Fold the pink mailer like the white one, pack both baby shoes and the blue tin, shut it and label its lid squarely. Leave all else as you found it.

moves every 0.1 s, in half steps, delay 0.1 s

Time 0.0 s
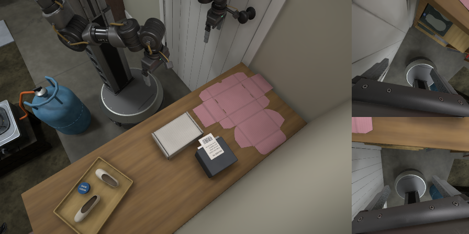C566 R486664368500600500438500421110e413625387 L554672439500600500439500421110e490625482

hold
B500500497
B500500490
B500500479
R499500498 B500500467
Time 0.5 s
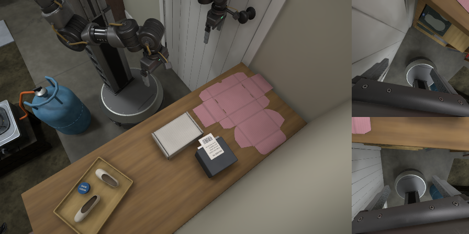C566 R484664366500600500436500423110e411625387 L554672435500600500436500423110e490625480

L498500497 B500500457
R496500498 B500500449
B500500440
R497500499 L499498498 B500500433
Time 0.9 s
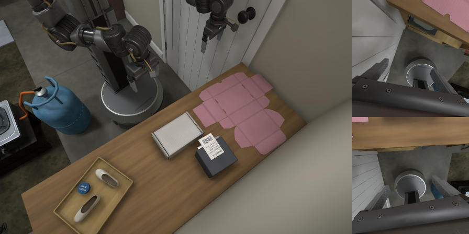C566 R470664357500600500426500433110e401626388 L549672415500600500426500433110e493625468

B500500427
B500500423
B500500419
B500500418
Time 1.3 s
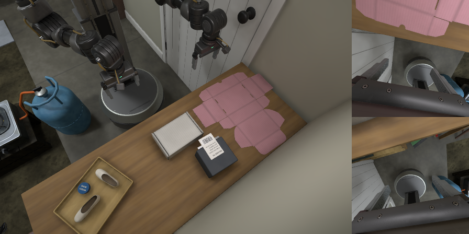C566 R446664346500600500413500451110e386626392 L536672386500600500413500451110e494625450

L500500500 B500500417
B500500418
B500500421
B500500426
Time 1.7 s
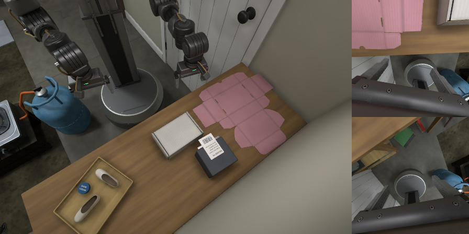C566 R420664342500600500404500473110e372626401 L516672358500600500404500473110e490625431

B500500430
B500500437
B500500445
B500500454
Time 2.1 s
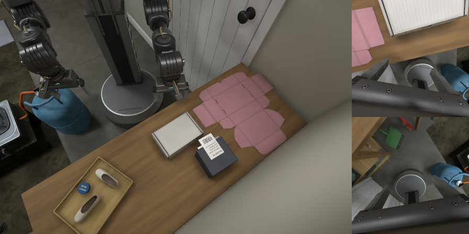C566 R398664343500600500400500491110e362626409 L496672341500600500400500491110e484625417

L501500502 B500500464
R503500501 B500500475
L504500502 B500500486
R504500500
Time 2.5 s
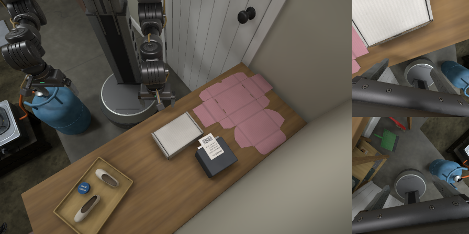C566 R389664344500600500400500500110e359626414 L487672335500600500400500499110e481625412

hold
hold
hold
hold
L499500498
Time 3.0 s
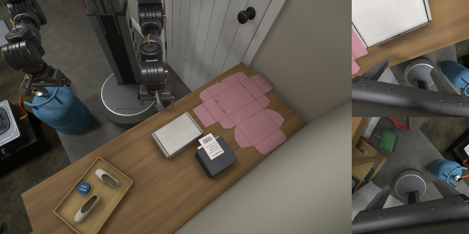C566 R389664344500600500400500500110e359625414 L487672335500600500400500499110e481625412

L499498487497502499500
L495494465493508497500
L488488435489514493500
L479480407481520493500
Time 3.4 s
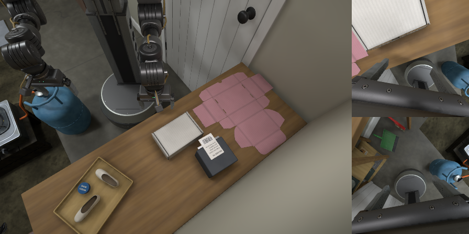C566 R389664344500600500400500500110e359625414 L486671330501600497400501503110e482624408

L466472385477526493500
L449464374472532496500e499464421
L435454369469536500500e503454412
L420446375471538506500e505448408
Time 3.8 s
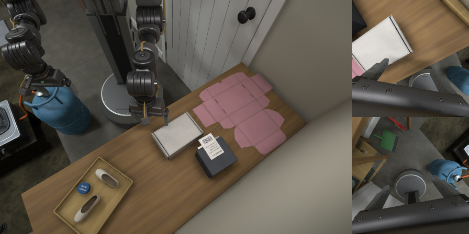C566 R389664344500600500400500500110e359625414 L480666309504598482402508519110e482618393

L411440388474540511500e503442409
L414444416482538516500e503444421
L419446439487534517500e502444431
L431452463491530517500e503450442
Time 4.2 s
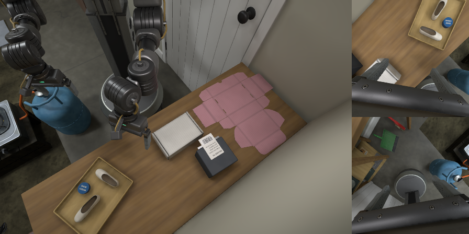C566 R389664344500600500400500500110e359626414 L463655288491594467410506543110e483606377

L445460479495524515500e504458456
L463472490497518511500e502470468
L479484496500508507500e501482483
hold
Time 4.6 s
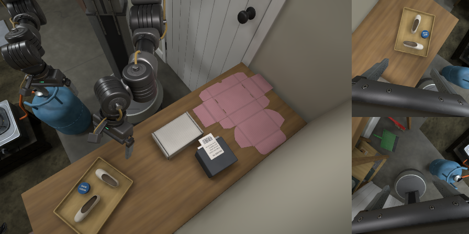C566 R389664344500600500400500500110e359625414 L453648284478592466417501556110e483600370

L498498501501500502500
hold
hold
hold
B506500500
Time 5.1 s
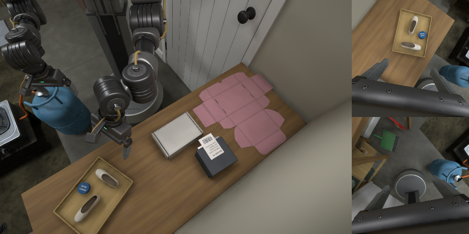C566 R389664344500600500400500500110e359625414 L453647284477591467417500556110e484600370

B520500499
B536500499
B548500499
B555500500
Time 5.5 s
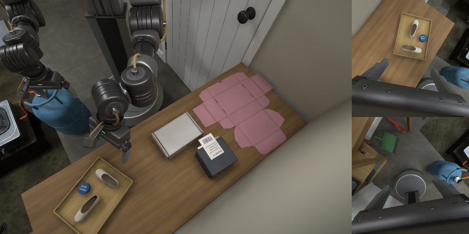C566 R389663336500600499400500500110e359625401 L452646275477591466417500556110e483600357

B558500500
B553500500
B544500499
B529500499
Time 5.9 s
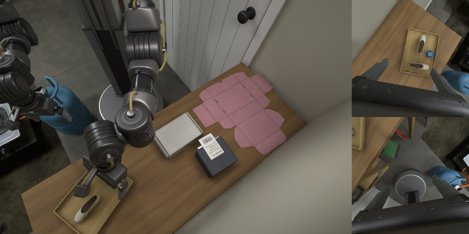C566 R389664310500600500400500500110e359625379 L452648250477592467417499556110e483600335

B514500500
B504500504
B501500511
B502500521
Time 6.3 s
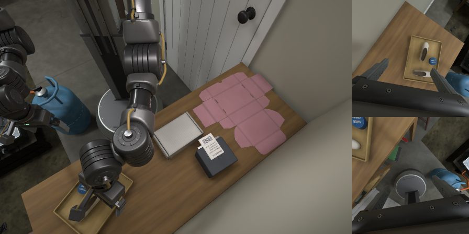C566 R390664305500600500400500499110e359625374 L453647245477591467417500556110e484599332

R503500498 L503502498 B504500531
B506500539
L505504497 B508500546
B509500554
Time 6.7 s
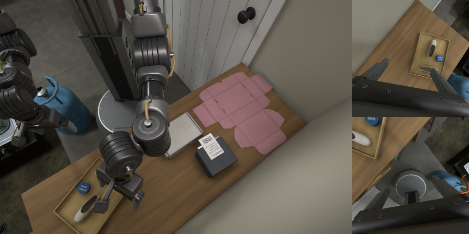C566 R401664302500600500401500490110e364625367 L469647248480591465412500548110e493600338

B510501562
R501500502 L502498503 B510501567
B511501572
B512501576
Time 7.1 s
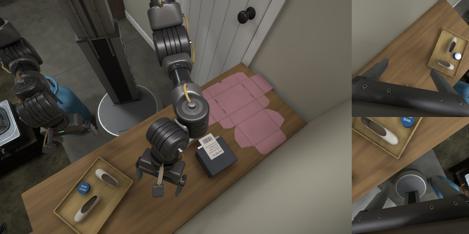C566 R422664297500600500404500472110e375625354 L500647257487591462405500531110e508600350

B513501581
R503498501 B513501583
B513501585
B514501585
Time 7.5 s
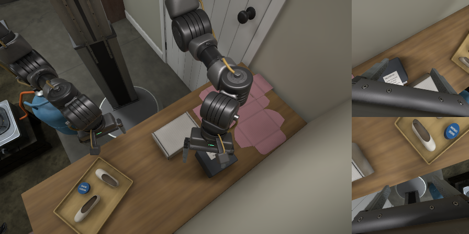C566 R452664297500600500413500450110e393625341 L536647277497591460400500508110e522600370

B514501584
B513501583
L500500500 B512501580
R498500501 B512501578
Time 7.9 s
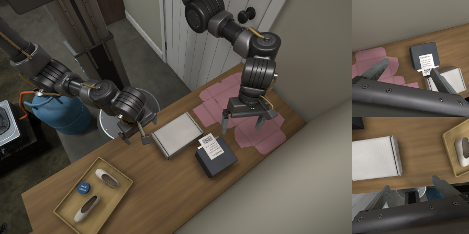C566 R480664305500600500428500431110e412625333 L568647305506591460401500483110e531600391

B512501574
B511501569
B510501563
R497500499 B509501556
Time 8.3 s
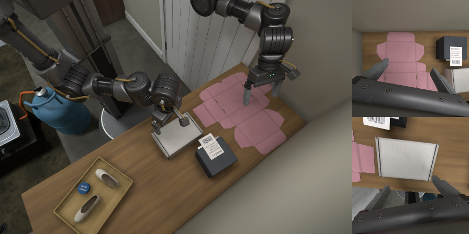C566 R503664317500600500444500417110e430625330 L588647336515591462407500463110e534600411

L497498499 B508501548
L496498498 B506501539
B505501531
R498500497 B503500523
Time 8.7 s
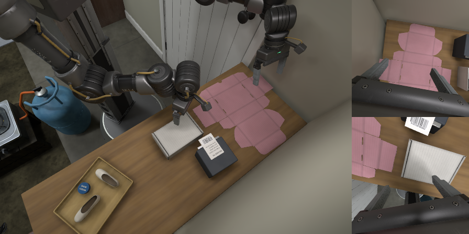C566 R516664327500600500456500410110e441625330 L598647356520591464413500451110e534600423

L499500498 B502500513
L500500496
hold
L499498498
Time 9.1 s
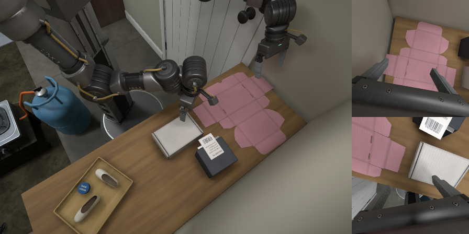C566 R519664329500600500459500409110e443625330 L600647361521591465415500448110e534599425

hold
hold
R516490518493512492492 L502500499500500500493
R532480534488522484483 L501502497500500500487
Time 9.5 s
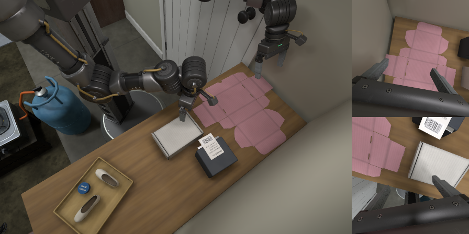C566 R519664329500600500458500409110e443625329 L600647361521591465414500448110e534599425

R541474545485528479500 L502502496
R541474545485528479478 L502502496500500500482
R541474545483530480500
R541474545486530481492 L502502496500500500493
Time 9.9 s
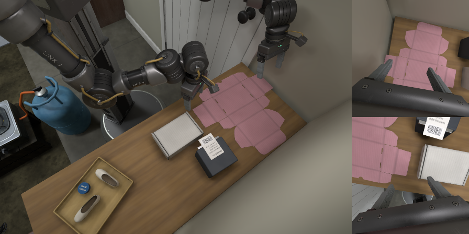C566 R526659338513598488442497419084e449623322 L600648360521591465414500448090e534599425

R541474545486530481500 L502504496
R540474546486528481492 L502504496500500500494
R539474544485528479500
R539474544485528479492 L501500497499500498493
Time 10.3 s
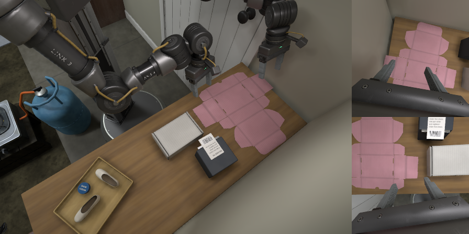C566 R534654347522594474426498432068e462616318 L600648360521591465414500448077e535599425

R538474543485528479500 L502502496
R537474541486528481500
R524482528490518487500
R509492511
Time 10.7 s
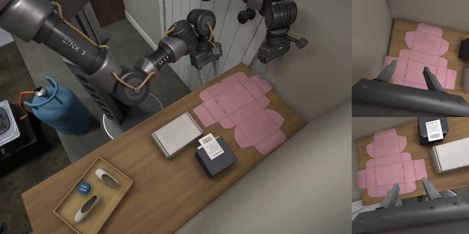C566 R542649355528587459415503448060e474608321 L601649359521591465414500448070e535599425

L499500498
hold
hold
hold
